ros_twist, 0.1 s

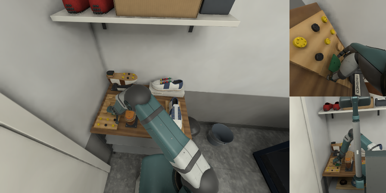R 486 469 19, 38 -10 -92, 25 97 0, 49, tips 15 3 125, 15 90 126, 6 44 74. Base. Head 5 50. Camera 17 180 813, 64 6 -77, 9 -100 0

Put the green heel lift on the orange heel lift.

twist: {linear: {x: 0.000, y: 0.000, z: 0.000}, angular: {x: 0.00, y: 0.00, z: 0.00}}
gripper: {position: 0.037}
thumb: {thumb_x: 0.000, thumb_y: 0.060, thumb_z: 0.000}
index: {index_x: 0.000, index_y: -0.060, index_z: 0.000}
middle: {middle_x: 0.000, middle_y: 0.000, middle_z: 0.000}
cmd_vel: {linear: {x: 0.000, y: 0.000}, angular: {z: 0.00}}
head: {pan: 0.00, tilt: 0.00}
